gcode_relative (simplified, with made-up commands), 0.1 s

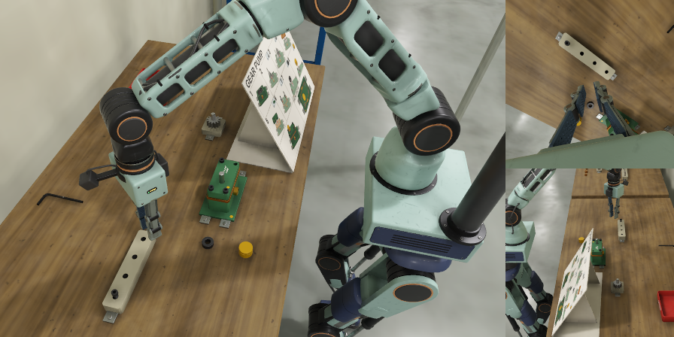R 535 265 141, 2 1 -100, 77 -64 1, 22. Base. Camera 254 703 822, 12 -68 -72, -98 -21 3

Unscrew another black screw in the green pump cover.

G91 G1 X-9.1 Y-21.9 Z0.0 A0.3 B0.3 C-3.7 S22.0
